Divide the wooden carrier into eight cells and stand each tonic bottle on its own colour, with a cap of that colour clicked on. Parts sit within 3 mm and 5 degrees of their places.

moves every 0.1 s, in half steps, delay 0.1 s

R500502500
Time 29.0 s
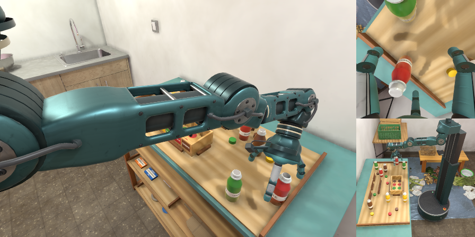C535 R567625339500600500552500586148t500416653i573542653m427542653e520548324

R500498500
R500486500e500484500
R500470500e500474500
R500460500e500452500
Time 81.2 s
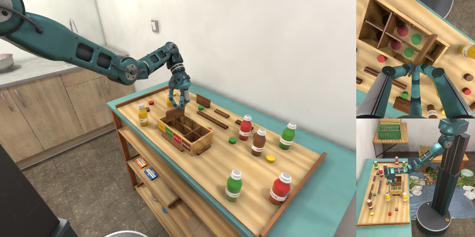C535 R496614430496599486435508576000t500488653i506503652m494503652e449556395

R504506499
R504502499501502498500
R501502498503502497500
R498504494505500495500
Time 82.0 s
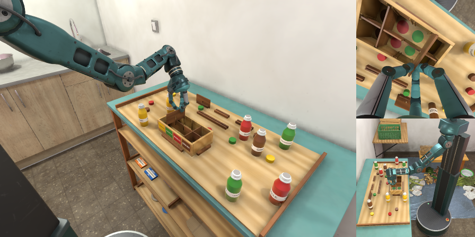C535 R496618429504600492436509577000t500488653i506503652m494503652e445563391

R497530495
R498534494
R499534496
R499532496
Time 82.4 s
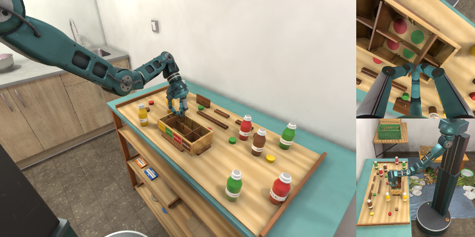C535 R495625429505600493436508577000t500488653i506503652m494503652e444564391

R499526496
R499518496
R499508496
hold
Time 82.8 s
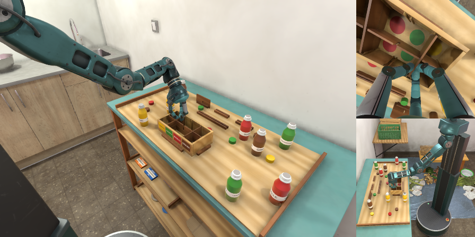C535 R495628429505600493436508577000t500488653i506503652m494503652e445563391

hold
R499500496500500500500t500512494i486492490m513492491
Rt500504498i495497497m505497497
R499498496t500499500i501500500m499500500
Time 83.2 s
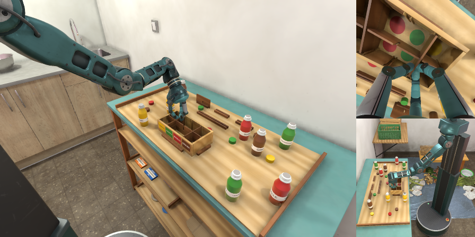C535 R495628429505600493436508577002t500487653i506504653m494503652e444564391

Rt500499500m499501500
R499496496t500499500i501501500m498501500
R499494496t500498499i502501499
R499486496t500495499i506503499m494503499
R499478496500498500500t500491499i511506499m492505500
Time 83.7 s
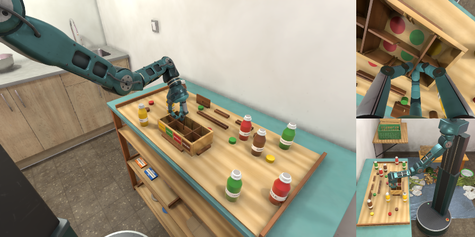C535 R495628429505600493437508577006t500485653i508505653m492505652e444564391

R500474500499490498500t500494500i509505500
R500474506498478499500t500499500i505503501m494503501
R502470514497460497500
R501466520497446495500
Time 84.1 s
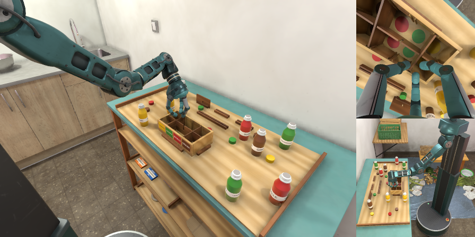C535 R495622430506600493430509571024t500478652i517510652m484509652e443565390

R502470522497442495500t500501500
R502474524498442494500
R504472530498450492500
R506468538497460490500
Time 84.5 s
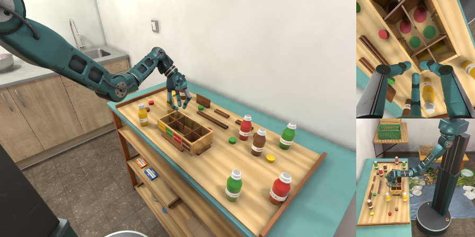C535 R496616436513599494408514536023t500480652i517510653m483510652e439569388

R507462550499470488500
R507460558501478487500
R504468547501478489500
R503478526500478492500
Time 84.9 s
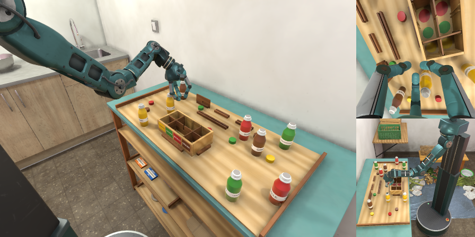C535 R498606449523597498403523510023t500480652i517510653m483510652e437566393

R502490508501486496500
hold
hold
hold
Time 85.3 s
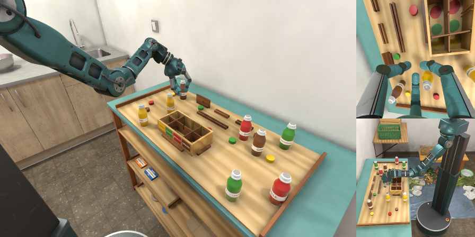C535 R498604451526597500403526502023t500480652i517510653m483510652e437566392

hold
hold
B503500505
B510500519
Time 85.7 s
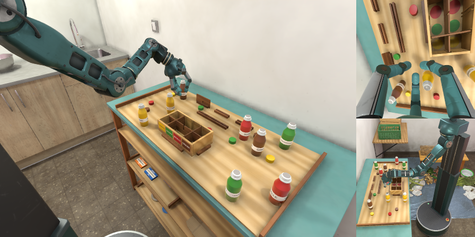C535 R498605451526597500403526502023t500480652i517510653m483510652e437566392

R498502499 B520501538
R497504505 B527501552
B530501555
R500504506498500501500 B527501550
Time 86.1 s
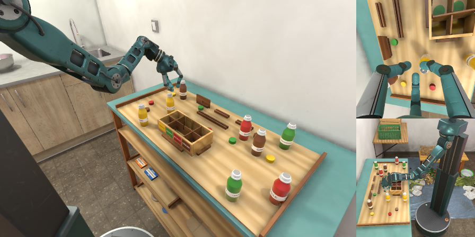C535 R486604466526597503404526492023t500480652i517510653m483510652e431566402

B520501538
R503496487 B510500518
B503500496
R504494482 B504500477
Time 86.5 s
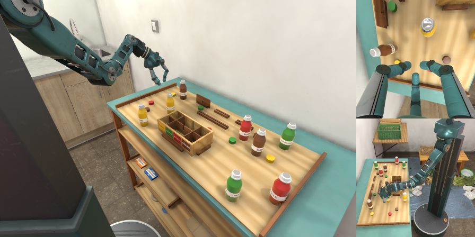C535 R470605485525597504405526481023t500480652i517510653m483510652e423566414

R506498490 B508500460
B513500447
R509510510 B515499438
R512508507 B517499434
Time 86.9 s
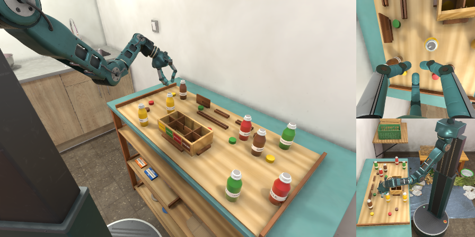C535 R487604478526597502404526493023t500480652i517510653m483510652e436565416

B516499435
B515499441
B512500451
B509500465
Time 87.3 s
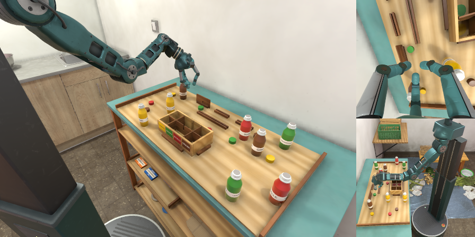C535 R513605469525597497404525510023t500480652i517510653m483510652e448565416

R487496497 B504500482
hold
R482492494
hold
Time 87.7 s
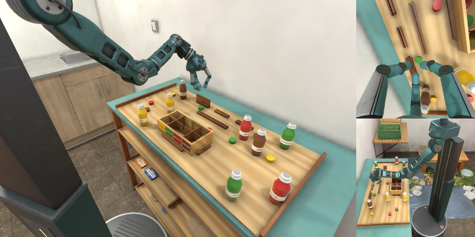C535 R522605464525597496405525517023t500480652i517510653m483510652e452566415

hold
hold
hold
hold
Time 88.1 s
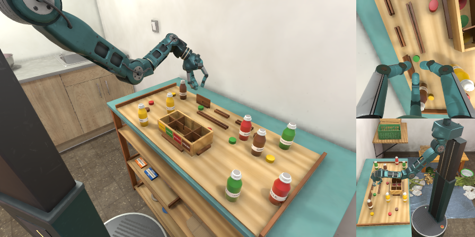C535 R520604464526597496405526516023t500480652i517510653m483510652e452565416

hold
R501500496
R497498495
R492502502500494500500
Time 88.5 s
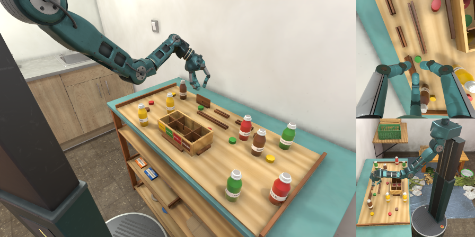C535 R522605464525597496405525517023t500480652i517510653m483510652e452565416

R492508510500482500500
R498522525500466500500
R507538540502452499500
R511548549502442499500
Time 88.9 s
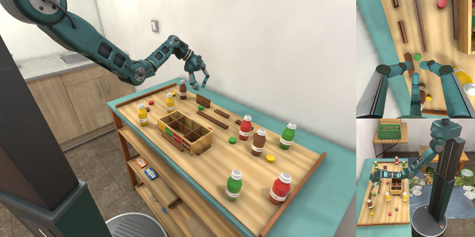C535 R521607468525597499403525503023t500480652i517510653m483510652e452566415

R512550553500438500500
R510550553500438500500
R508550552502438499500
R502542539504450499500
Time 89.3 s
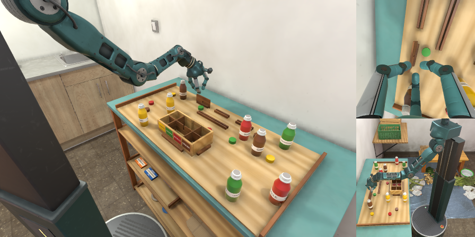C535 R524620482522597510414524455023t500480652i517510653m483510652e455565415

R500530523504468499500
R501518510502484499500
hold
hold
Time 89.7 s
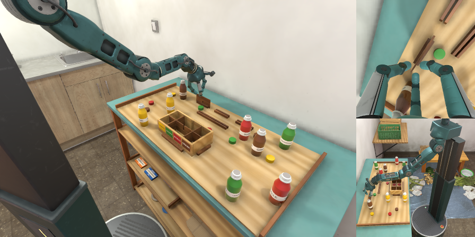C535 R524625487520597515425525439023t500480652i517510653m483510652e457562416

R498500494
hold
hold
hold
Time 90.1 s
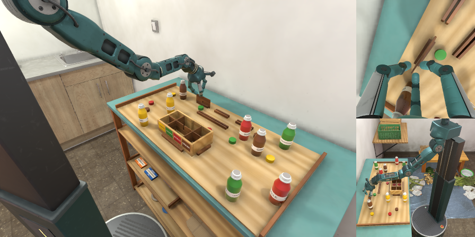C535 R524626487520597516425525439023t500480652i517510653m483510652e457562416

R497498495
R497498495
hold
hold
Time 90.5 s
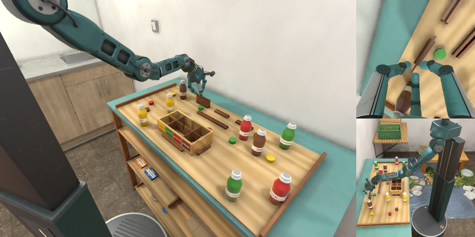C535 R524625487520597516425525439023t500480652i517510653m483510652e457562416

R497514495501498502500t500503500i497498500m503498500
R497528495t500504500i495497500m504498500
R498526494t500504500m504498500
R499514496500498500500t500504500i495497500m504497500
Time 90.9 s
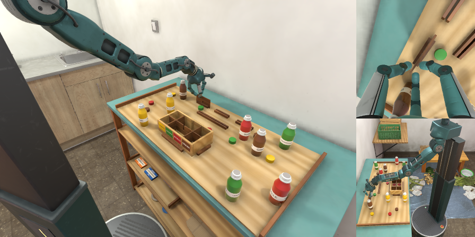C535 R524629487519597516425525438019t500482652i515509653m485509653e458561416

R498504494t500504500i495497500m504497500
Rt500504500i495497500m504497500
Rt500505500i495497499m505497500
Rt500499500i494497499m505497500
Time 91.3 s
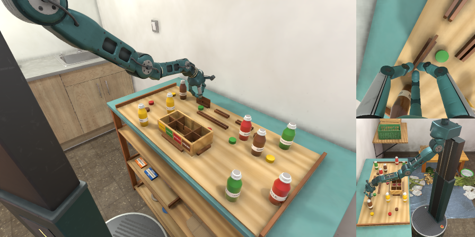C535 R524631487519597516426525437009t500486653i510506653m489506653e459560417

Rm505497500
Rt500505498i495497497m504498498
Rt500512495i490494493m510494493
Rt500517492i483490488m516491488
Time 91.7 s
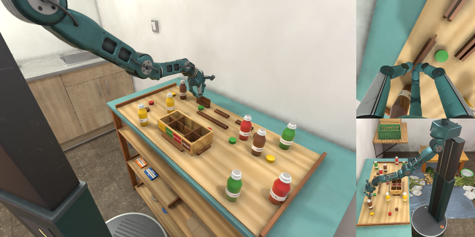C535 R524631487519597516426525437005t500485653i507504653m493504653e459560417

R498496494t500518491i481489486m518490487
R499492496
R501478496
R498464492502502499500
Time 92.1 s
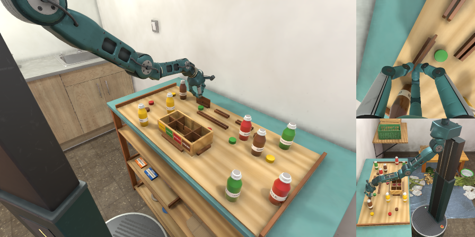C535 R524631487519597515426524437001t500487653i506503652m494503652e459560417

R495452481500512500500
R490444463501522502500
R482452432499540504500
R474462410500556506500
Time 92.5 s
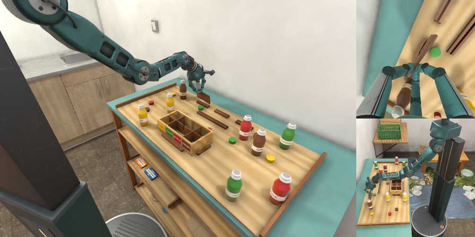C535 R522620482519597514418524447000t500488653i506503652m494503651e453568411

R471468400500562508500
R473470398500564508500
R473472398502566508500
R473474398502566508500
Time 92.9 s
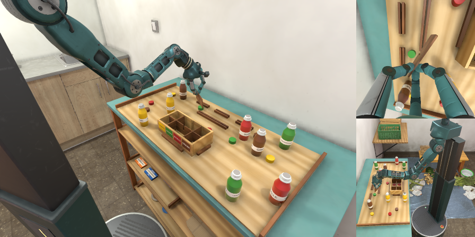C535 R516612460519598506402519490000t500488653i506503652m494503651e447576403

R472480396503566510500
R472484396504564507500
R473492398504556507500
R474498401504548507500
